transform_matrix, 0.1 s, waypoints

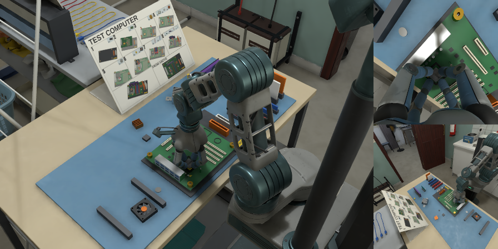R 371 96 54, 0 -1 -100, 0 -100 1, 24, tips 0 -22 157, 22 0 157, 0 21 158, -22 0 157. Base. Camera -167 724 1070, 46 -52 -72, -75 -66 1
matrix: 1.000 0.003 -0.001 0.371 0.003 -1.000 -0.007 0.096 -0.001 0.007 -1.000 0.054; gripper: 0.024; thumb: 0.000 -0.022 0.157; index: 0.022 0.000 0.157; middle: 0.000 0.021 0.158; ring: -0.022 0.000 0.157
base: 0.000 0.000 0.000

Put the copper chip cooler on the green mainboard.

matrix: 1.000 0.017 0.000 0.371 0.017 -1.000 -0.007 0.096 0.000 0.007 -1.000 0.064; thumb: 0.000 -0.021 0.157; index: 0.022 0.000 0.158; middle: 0.000 0.021 0.157; ring: -0.021 0.000 0.157
base: 0.000 0.000 0.001
